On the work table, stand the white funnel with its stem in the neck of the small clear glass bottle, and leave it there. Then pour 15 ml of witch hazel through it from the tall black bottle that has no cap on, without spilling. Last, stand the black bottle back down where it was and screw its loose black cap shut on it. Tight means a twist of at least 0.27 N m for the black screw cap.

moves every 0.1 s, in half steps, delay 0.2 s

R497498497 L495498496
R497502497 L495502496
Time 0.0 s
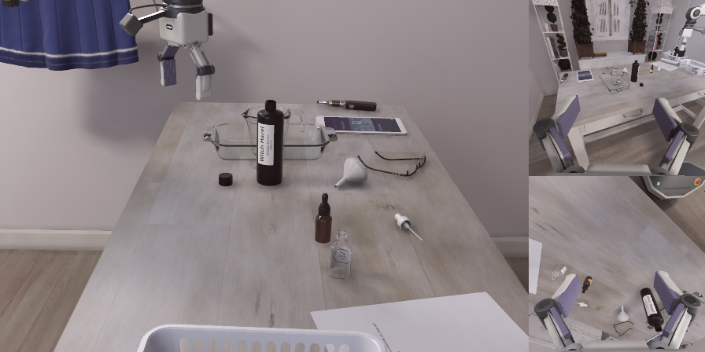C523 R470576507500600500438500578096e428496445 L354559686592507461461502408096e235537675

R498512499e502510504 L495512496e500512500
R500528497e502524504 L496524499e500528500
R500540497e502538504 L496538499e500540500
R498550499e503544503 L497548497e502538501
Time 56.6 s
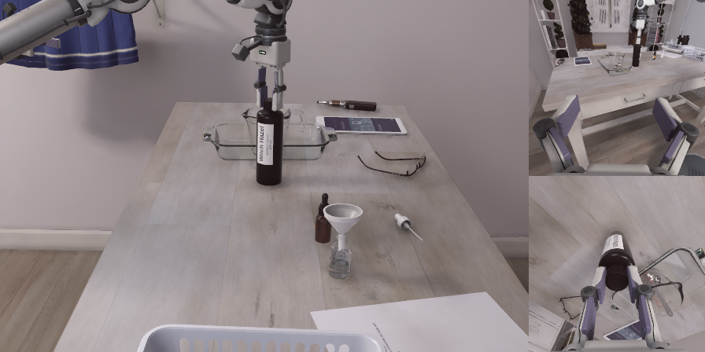C523 R506600579501600500429500570028e440536539 L353595686592507461461502408096e235574675

R504530498500606500500
R505530497499608502500
R505530497499608502500
R505532497499606502500
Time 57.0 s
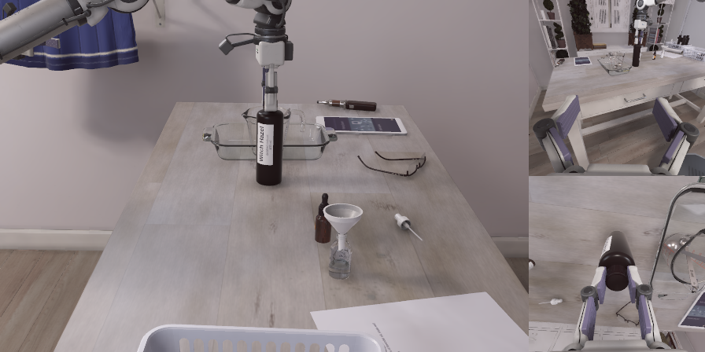C523 R506600579501600500496500600029e440535539 L353595686592507461461502408096e235573675

R504532495499608502500
R504532495499608502500
R505532494499608502500
R505532494499606502500
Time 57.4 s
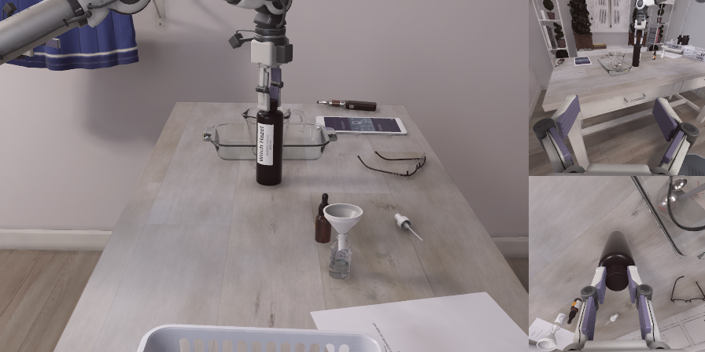C523 R506601579501600500565500576029e440536539 L353595686592507461461502408096e235573675

R505534494500608503500
R502534494500594503500
R502534494499564502500
R502534494499550502500
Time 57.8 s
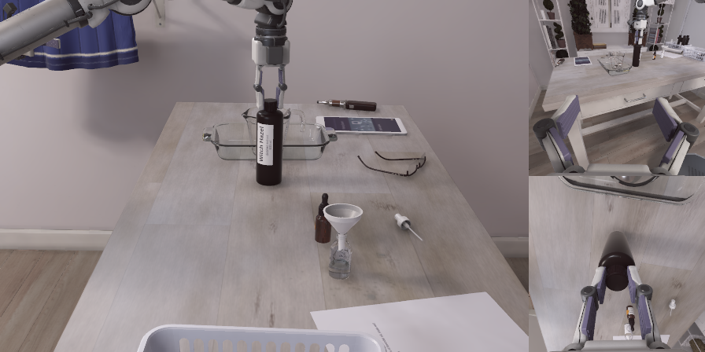C523 R507601579500600500600500510029e440537539 L353595686592507461461502408096e235572675

R501534493500556503500
R501534493500564503500
R501532493500568503500
R501532493500560503500
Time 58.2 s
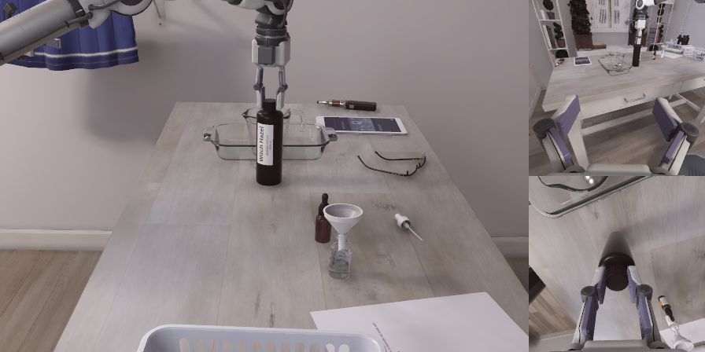C523 R507601579500600500596500473029e440537539 L354595686592507461461502408096e235573675

R500532494500548503500
R500532497502532501500
R500532497502516501500
hold
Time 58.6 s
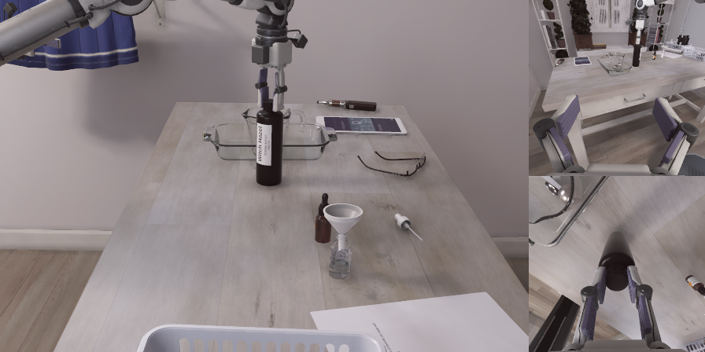C523 R507601579500600500574500432029e440537539 L354595686592507461461502408096e235574675

hold
hold
R501538498
R501544498500504503500
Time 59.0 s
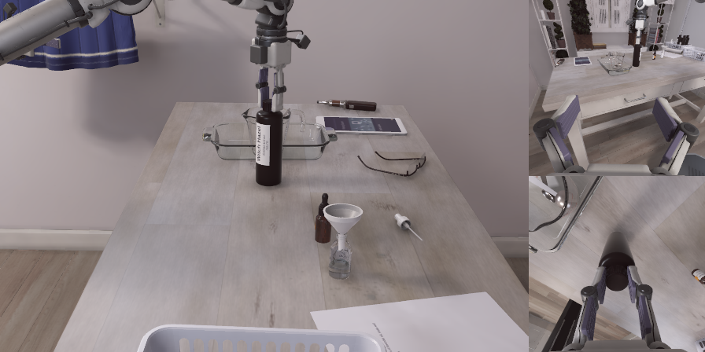C523 R507601579500600500569500428029e440536539 L354595686592507461461502408096e235574675

R501546498500510503500
R501546498500518503500
hold
R501546498500508503500
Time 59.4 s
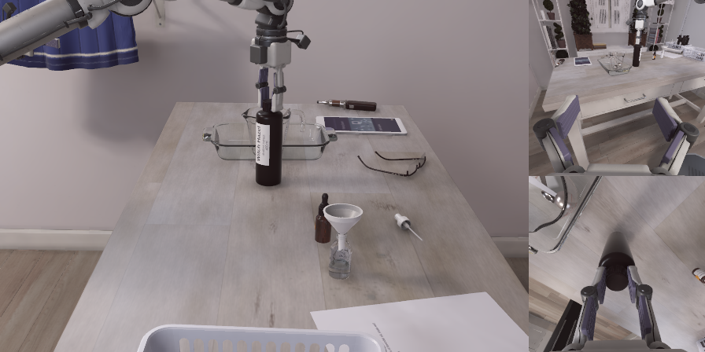C523 R507601578500600500568500426029e441537539 L353595686592507461461502408096e235574675

hold
hold
hold
R504546498500504503500
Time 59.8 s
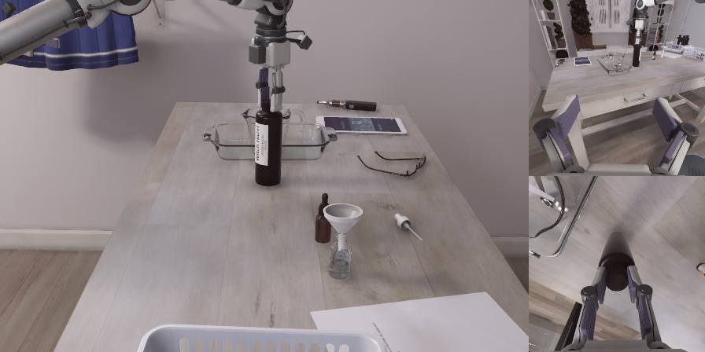C523 R507601579500600500564500423029e440537539 L353595686592507461461502408096e235574675

hold
hold
R503530497
R501516496
